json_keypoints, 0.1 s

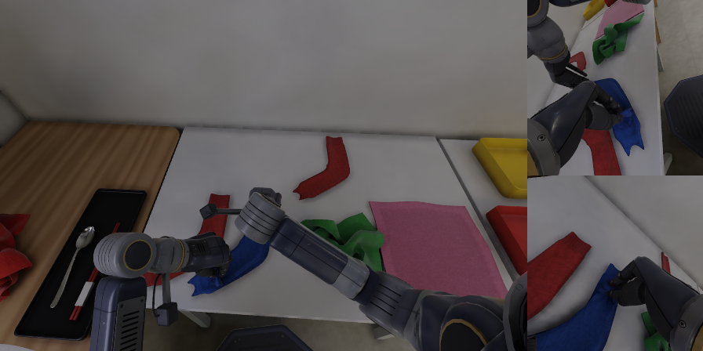R 428 -24 788, 0 0 -100, 99 -16 0, 0, tips 15 40 125, 22 51 126, 5 51 126, -12 47 122, -28 49 109. L 298 80 788, 0 0 -100, -38 93 0, 0, tips 16 -39 125, 23 -52 126, 7 -51 126, -12 -47 122, -28 -49 109. Base. Head -6 52. Camera 107 -7 1371, 62 -6 -78, -10 -100 0
{"right": {"points": [428.3, -24.3, 907.7, 418.5, -22.7, 787.7, 438.3, -25.9, 787.7], "thumb": [15.4, 39.6, 125.0], "index": [21.7, 51.4, 126.0], "middle": [5.1, 50.9, 125.9], "ring": [-12.5, 47.3, 122.1], "little": [-28.1, 49.2, 109.5]}, "left": {"points": [298.5, 80.1, 908.1, 294.2, 89.6, 788.1, 301.7, 71.0, 788.0], "thumb": [15.9, -39.3, 125.3], "index": [22.7, -52.2, 126.3], "middle": [6.6, -51.3, 125.8], "ring": [-12.5, -46.6, 122.0], "little": [-28.1, -49.2, 109.5]}, "base": [0.0, 0.0, 0.000], "head": [-0.098, 0.899]}

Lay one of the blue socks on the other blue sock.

{"right": {"points": [428.7, -24.3, 901.2, 418.7, -22.6, 781.2, 439.0, -25.8, 781.2], "thumb": [20.1, 76.8, 105.2], "index": [18.7, 30.1, 115.6], "middle": [5.0, 40.3, 120.3], "little": [-27.5, 49.6, 109.5]}, "left": {"points": [299.1, 80.0, 901.7, 295.1, 89.6, 781.7, 302.6, 71.1, 781.7], "thumb": [19.9, -76.9, 105.4], "index": [18.6, -29.9, 115.7], "middle": [5.2, -40.4, 119.6], "ring": [-12.5, -47.4, 121.9], "little": [-27.6, -49.6, 109.5]}, "base": [-0.1, -0.1, 0.000]}
